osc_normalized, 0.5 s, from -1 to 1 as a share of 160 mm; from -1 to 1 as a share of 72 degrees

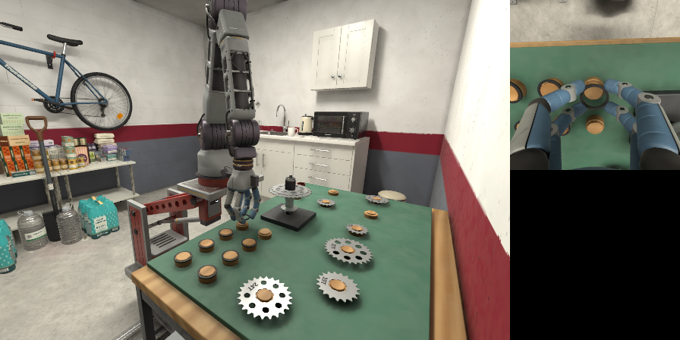R 574 -162 53, 0 0 -100, 0 100 0, 25, tips 19 -21 146, 18 20 146, -18 21 146, -18 -21 146. Camera 994 -658 359, -59 77 -24, 80 61 1

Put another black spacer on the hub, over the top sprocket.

[0.153, 0.286, 0.448, 0.005, -0.003, -0.001, 0.65, 0.000, 0.000, 0.000, 0.000, 0.000, 0.000, 0.000, 0.000, 0.000, 0.000, 0.000, 0.000]
